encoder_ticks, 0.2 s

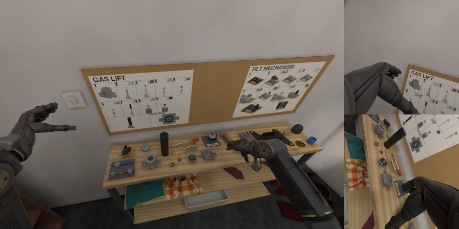R joints -7 41 16 108 49 -66 -36, 461 -424 155, 15 -27 -95, 87 50 0, 81, tips 13 -10 103, 18 89 104, 3 90 105, -11 90 102, -24 88 86. L joints 18 17 14 142 27 -72 60, 503 234 474, 71 -60 -36, -70 -59 -41, 81, tips 13 10 103, 18 -89 104, 3 -89 105, -11 -90 102, -24 -88 86. Torso joints 813. Base. Camera 137 -20 717, 77 -17 -61, -21 -98 0
1963,2516,2226,3280,2600,1297,1642,81,13,-10,103,18,89,104,3,90,105,-11,90,102,-24,88,86,2248,2238,2205,3659,2357,1227,2726,81,13,10,103,18,-89,104,3,-89,105,-11,-90,102,-24,-88,86,813,0,0,2048

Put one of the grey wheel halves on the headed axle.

1964,2517,2225,3278,2600,1297,1642,81,13,-10,103,18,89,104,3,90,105,-11,90,102,-24,88,86,2248,2238,2204,3658,2357,1227,2726,81,13,10,103,18,-89,104,3,-89,105,-11,-90,102,-24,-88,86,813,31,48,2041
